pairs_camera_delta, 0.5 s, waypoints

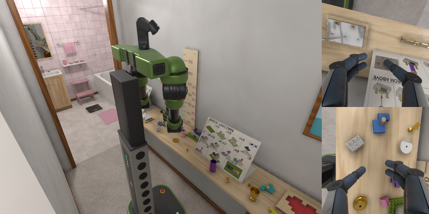R 59 158 1690, 2 65 76, 66 -58 48, 43, tips 0 -31 146, 12 30 146, -12 29 146. L -228 -74 2001, 5 88 47, -70 -31 65, 37, tips 0 28 146, 12 -27 147, -12 -27 146. Base. Camera 1893, -5 -88 -47

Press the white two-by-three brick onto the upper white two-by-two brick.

R: position x=-52 y=-3 z=+19 rotation rx=-14.8 ry=+28.8 rz=+23.7 grip=+1 thumb thumb_x=+0 thumb_y=+0 thumb_z=+0 index index_x=+0 index_y=+0 index_z=+0 middle middle_x=+0 middle_y=+0 middle_z=+0 | L: position x=+0 y=+0 z=+1 rotation rx=+0.1 ry=+0.4 rz=+0.0 grip=+1 thumb thumb_x=+0 thumb_y=+0 thumb_z=+0 index index_x=+0 index_y=+0 index_z=+0 middle middle_x=+0 middle_y=+0 middle_z=+0 | base forward=+0 left=+1 turn_left=+0.0
